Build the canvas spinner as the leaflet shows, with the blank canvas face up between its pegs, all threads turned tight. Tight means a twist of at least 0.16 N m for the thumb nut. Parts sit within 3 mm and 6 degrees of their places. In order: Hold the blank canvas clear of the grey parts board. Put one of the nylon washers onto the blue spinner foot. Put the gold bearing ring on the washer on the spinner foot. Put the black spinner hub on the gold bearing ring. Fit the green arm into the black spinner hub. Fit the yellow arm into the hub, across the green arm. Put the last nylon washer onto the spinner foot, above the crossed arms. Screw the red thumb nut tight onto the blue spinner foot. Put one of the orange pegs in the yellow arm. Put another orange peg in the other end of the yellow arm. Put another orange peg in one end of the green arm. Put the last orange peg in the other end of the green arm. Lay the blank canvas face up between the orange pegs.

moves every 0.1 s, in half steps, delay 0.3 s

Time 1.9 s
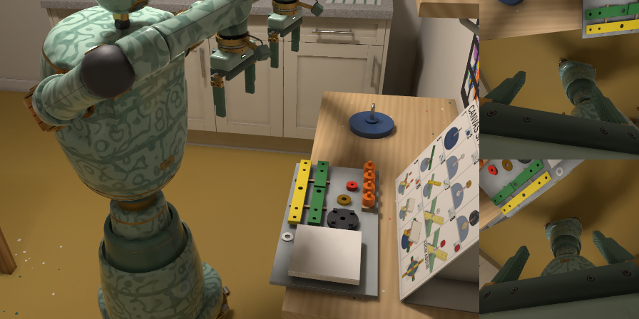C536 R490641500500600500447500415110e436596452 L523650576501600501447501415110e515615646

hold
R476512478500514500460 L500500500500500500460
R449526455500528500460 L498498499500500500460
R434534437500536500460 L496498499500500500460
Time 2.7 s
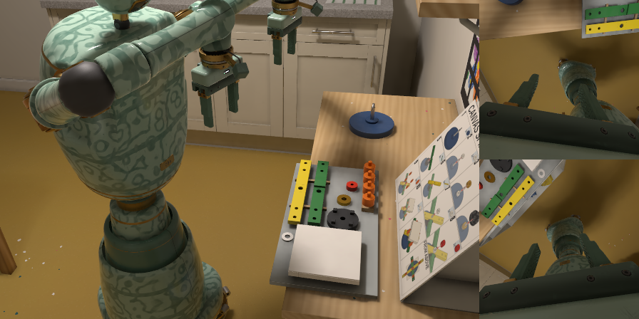C536 R480647490500600500431500427055e429599443 L523650576501600500447501415054e515615646

R430536436499538502500 L498498499
R432536437500538500500
R432536437500538500500
R434536437499538502500
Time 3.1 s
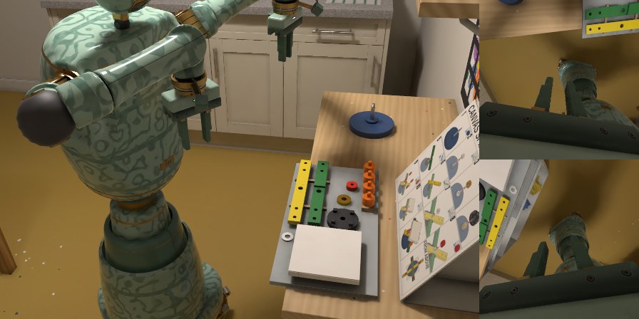C536 R466654477500600500414500449040e414606432 L523650576500600500447501415022e515615646

R432536437499540502500
R432536437499540502500
R432534437500538500500
R434534437498538499500
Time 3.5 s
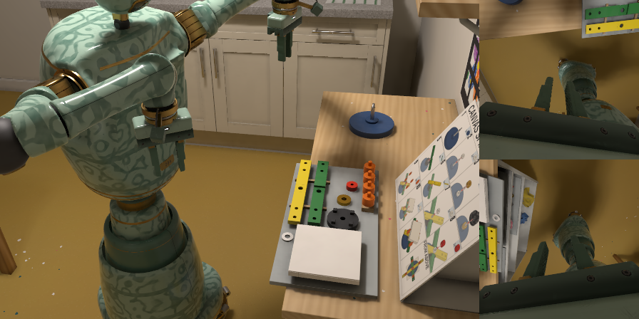C536 R452662464500600500403500475040e395614425 L523650576500600500447501415022e515615646

R434536437497538501500
R434536437499538502500
R434536437499538502500
R432536437499538502500
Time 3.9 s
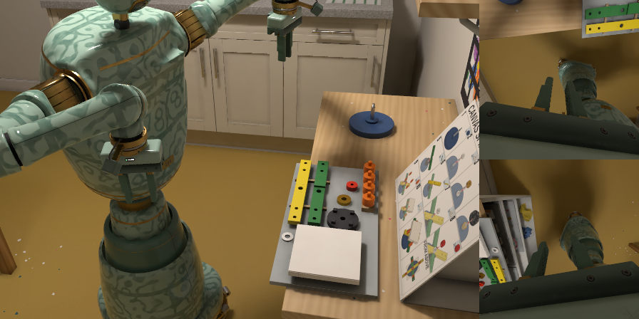C536 R438670451501600500400501503040e374623424 L523650576500600500447501415022e515615646

R434534437500538500500
R440530443498534499500
R452526453497528501500
R471514472497516501500
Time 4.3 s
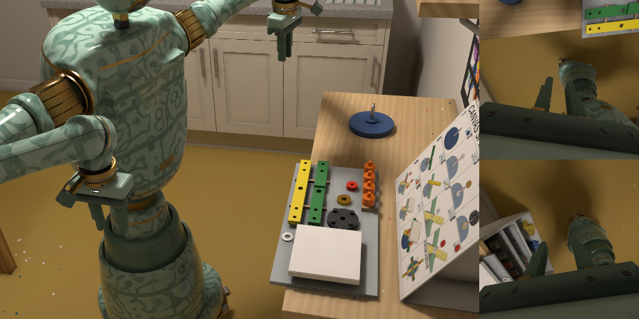C536 R424678438500600501405500530040e356633429 L523650576500600500447501415022e515615646

R491504489499506502500
hold
L500500500
hold
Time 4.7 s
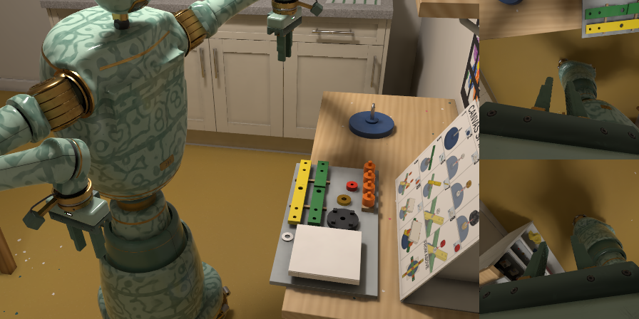C536 R416682430500600500411500545040e345639435 L523650576501600500447501415022e515615646

L500500500501502498500
L505500497501506496500
L513502493504512495500
L518504489504520493500
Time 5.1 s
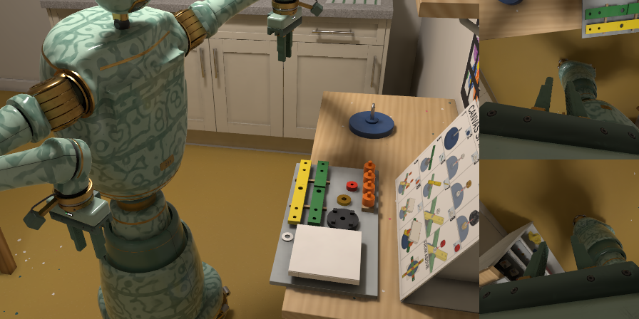C536 R416682430500600500411500546040e345638435 L523650576501600500447501415022e515615646

L524508484507528490500
L529510480510536488500e514488469
L535510475513542485500e515486465
L539510470514550483500e517488459
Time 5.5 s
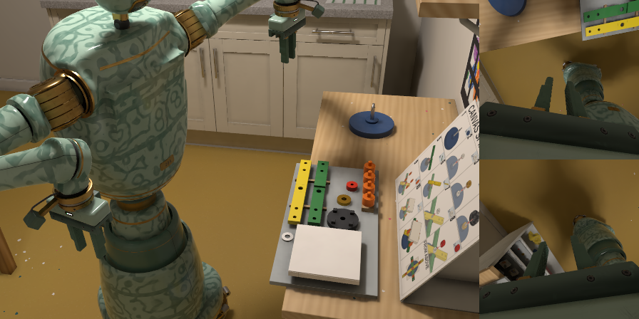C536 R416682430500600500411500545040e345638435 L526651574505600503438505422022e516614644

R497500501 L543512463518556483500e523496455
L545514458521564481500e523496448
L547516450525570481500e523498440
L547516444529574480500e523500434
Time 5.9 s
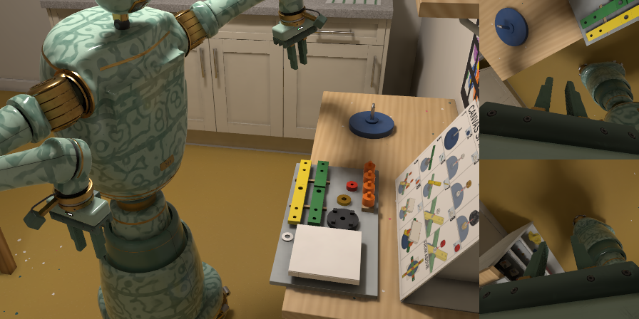C536 R416682430500600500411500545040e346639435 L534653568517598509418519447022e519612637

L546516435536580480500e523504426
L542518427540584479500e522510423
L538520420542586480500e520518418
L532520412546590479500e516522415
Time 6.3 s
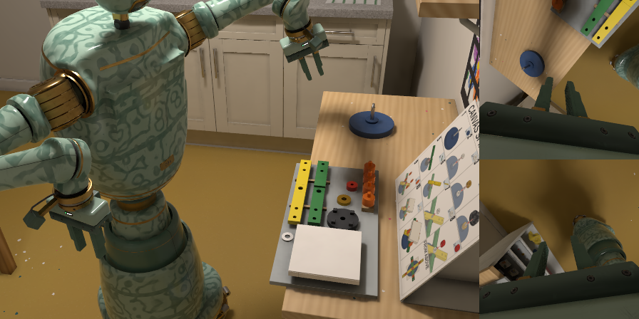C536 R416682430500600500411500545040e345639435 L543657557535592514407536498022e524612625

Re499502502 L526522405553590479500e513526414
R500498500 L515520400555590478500e507528412
L504522394558590476500e502534413
L493524389560588475500e497542409
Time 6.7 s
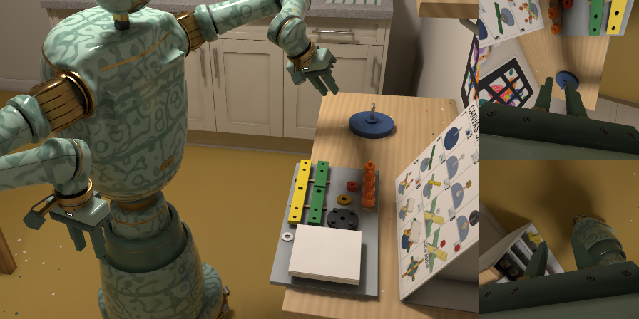C536 R416682430500600500411500545040e345639435 L550661540557581514432537563022e529615608

L483524388563586472500e492548412
L470522388564582470500
L460518389564578470500
L449518389563574467500e475552421
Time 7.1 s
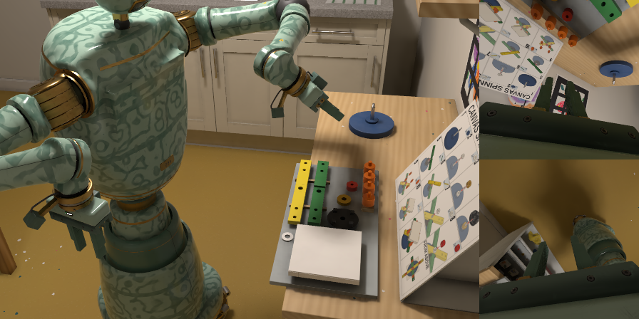C536 R416682430499600500411500545040e345639435 L550666518575566503489507599022e529621589

L439514395560570464500e471556426
L431512401558564464500e465556430
L426508408554558462500e464550436
L421506416550552461500e461546444
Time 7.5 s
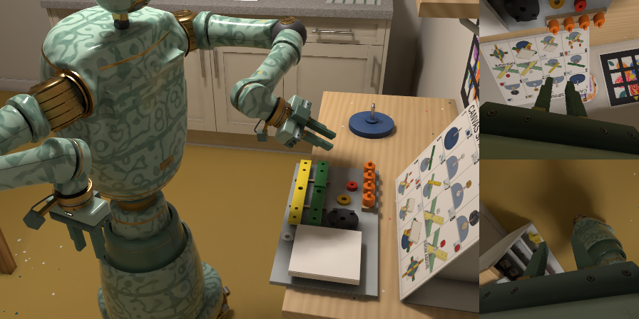C536 R416682430500600500411500545040e345639435 L541670495585550486537460584022e525631572

L418504426546546462500e461542450
L419498432543542463500e458540453
L422496442539536464500e460538460
L426494449534530467500e461534465
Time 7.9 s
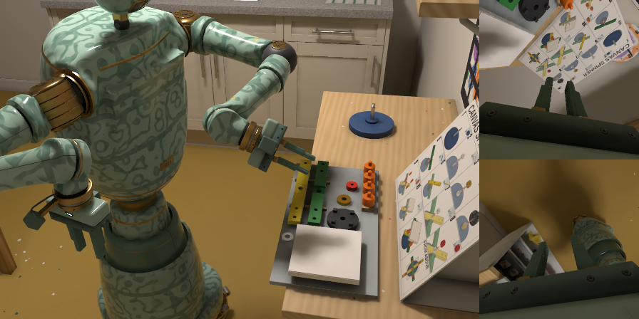C536 R416682430500600500411500545040e345639435 L526672477588535467547423543022e518641558

L431494459529526469500e463528470
L439492466524522472500e468522475
L448492473520518477500e472518481
L456492480517514480500e478516485
